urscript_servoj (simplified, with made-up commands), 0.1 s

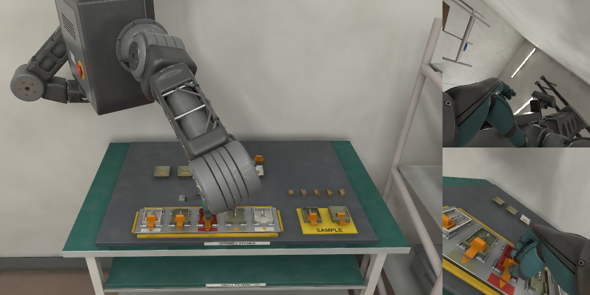R joints -16 75 -56 126 6 -14 21, 173 -206 65, 1 5 -100, 48 88 5, 17, tips 15 31 125, 24 63 125, 6 63 125, -10 41 65. L joints -54 13 -7 138 155 -81 13, 146 147 518, -40 -20 90, -79 57 -22, 96, tips 15 12 123, 21 -106 124, 4 -106 125, -13 -107 122. Torso joints 566. Base. Camera -231 -990 873, 42 73 -54, 87 -50 0
right: servoj([-0.2747, 1.3068, -0.9857, 2.1935, 0.1033, -0.2358, 0.3600])
right: rq_move(209)
right: set_thumb([0.015, 0.031, 0.125])
right: set_index([0.024, 0.063, 0.125])
right: set_middle([0.006, 0.063, 0.125])
right: set_ring([-0.010, 0.041, 0.065])
left: servoj([-0.9502, 0.2194, -0.1166, 2.4098, 2.6971, -1.4074, 0.2200])
left: rq_move(0)
left: set_thumb([0.015, 0.012, 0.123])
left: set_index([0.021, -0.106, 0.124])
left: set_middle([0.004, -0.106, 0.125])
left: set_ring([-0.013, -0.107, 0.122])
set_torso([0.566])
set_base([0.000, 0.000, 0.0000])

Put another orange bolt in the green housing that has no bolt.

right: servoj([-0.2111, 1.3273, -1.0085, 2.2459, 0.1720, -0.2829, 0.3364])
right: set_thumb([0.015, 0.030, 0.125])
right: set_index([0.024, 0.063, 0.126])
right: set_middle([0.006, 0.063, 0.126])
